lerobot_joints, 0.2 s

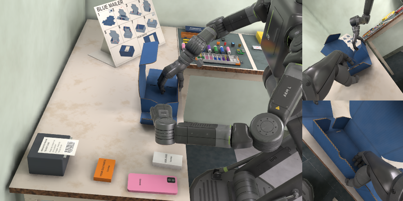R joints 45 32 -70 110 28 -75 52, 418 -63 839, -8 -2 -100, 94 33 -8, 59, tips 16 12 124, 20 91 124, 4 79 125, -12 79 121, -27 81 109. L joints 35 48 -44 71 131 -70 -95, 448 223 869, 5 -54 -84, -8 83 -54, 25, tips 15 -19 124, 15 -75 125, 6 -43 74, -10 -40 66, -21 -39 60. Torso joints 343. Base. Camera 495 1343 1694, 0 -84 -55, -99 -6 9
{"right_j1.pos": 44.9, "right_j2.pos": 32.5, "right_j3.pos": -69.8, "right_j4.pos": 110.2, "right_j5.pos": 27.6, "right_j6.pos": -74.8, "right_j7.pos": 52.0, "right_grip.pos": 61, "right_thumb_x.pos": 15.9, "right_thumb_y.pos": 11.6, "right_thumb_z.pos": 124.2, "right_index_x.pos": 19.7, "right_index_y.pos": 91.3, "right_index_z.pos": 124.0, "right_middle_x.pos": 3.9, "right_middle_y.pos": 79.3, "right_middle_z.pos": 124.6, "right_ring_x.pos": -12.3, "right_ring_y.pos": 78.9, "right_ring_z.pos": 121.4, "right_little_x.pos": -27.4, "right_little_y.pos": 81.0, "right_little_z.pos": 109.1, "left_j1.pos": 34.9, "left_j2.pos": 48.4, "left_j3.pos": -43.8, "left_j4.pos": 71.3, "left_j5.pos": 131.1, "left_j6.pos": -70.2, "left_j7.pos": -95.0, "left_grip.pos": 26, "left_thumb_x.pos": 15.1, "left_thumb_y.pos": -19.1, "left_thumb_z.pos": 124.2, "left_index_x.pos": 15.3, "left_index_y.pos": -74.6, "left_index_z.pos": 125.3, "left_middle_x.pos": 6.3, "left_middle_y.pos": -43.5, "left_middle_z.pos": 74.2, "left_ring_x.pos": -9.8, "left_ring_y.pos": -40.2, "left_ring_z.pos": 66.1, "left_little_x.pos": -21.3, "left_little_y.pos": -39.1, "left_little_z.pos": 59.5, "t1.pos": 343.3, "forward.pos": 0.0, "left.pos": 0.0, "turn_left.pos": 0.0}

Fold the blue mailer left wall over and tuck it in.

{"right_j1.pos": 44.9, "right_j2.pos": 31.7, "right_j3.pos": -70.6, "right_j4.pos": 108.1, "right_j5.pos": 29.6, "right_j6.pos": -75.5, "right_j7.pos": 50.8, "right_grip.pos": 46, "right_thumb_x.pos": 15.5, "right_thumb_y.pos": 14.3, "right_thumb_z.pos": 124.1, "right_index_x.pos": 21.4, "right_index_y.pos": 86.0, "right_index_z.pos": 125.2, "right_middle_x.pos": 3.9, "right_middle_y.pos": 79.6, "right_middle_z.pos": 124.9, "right_ring_x.pos": -12.3, "right_ring_y.pos": 78.7, "right_ring_z.pos": 121.4, "right_little_x.pos": -27.4, "right_little_y.pos": 80.6, "right_little_z.pos": 109.1, "left_j1.pos": 34.4, "left_j2.pos": 47.1, "left_j3.pos": -44.1, "left_j4.pos": 70.7, "left_j5.pos": 130.4, "left_j6.pos": -69.3, "left_j7.pos": -95.6, "left_grip.pos": 26, "left_thumb_x.pos": 15.2, "left_thumb_y.pos": -18.7, "left_thumb_z.pos": 124.4, "left_index_x.pos": 15.3, "left_index_y.pos": -74.7, "left_index_z.pos": 125.3, "left_middle_x.pos": 6.3, "left_middle_y.pos": -43.5, "left_middle_z.pos": 74.3, "left_ring_x.pos": -9.9, "left_ring_y.pos": -40.2, "left_ring_z.pos": 66.3, "left_little_x.pos": -21.8, "left_little_y.pos": -39.1, "left_little_z.pos": 59.5, "t1.pos": 342.8, "forward.pos": 0.0, "left.pos": 0.0, "turn_left.pos": 0.0}
